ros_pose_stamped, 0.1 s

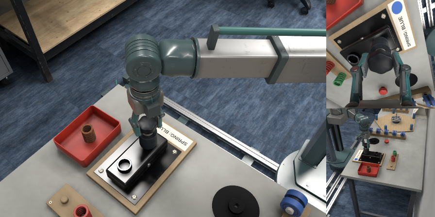R 565 -528 140, 0 0 -100, -90 43 0, 47. Camera 902 -216 782, -49 -38 -78, -61 79 0
pose: {position: {x: 0.5653, y: -0.5285, z: 0.1399}, orientation: {x: 0.535, y: -0.845, z: -0.001, w: 0.001}}
gripper: {position: 0.0467}

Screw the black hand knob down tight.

pose: {position: {x: 0.5652, y: -0.5284, z: 0.1400}, orientation: {x: 0.277, y: -0.961, z: -0.001, w: 0.000}}
gripper: {position: 0.0348}
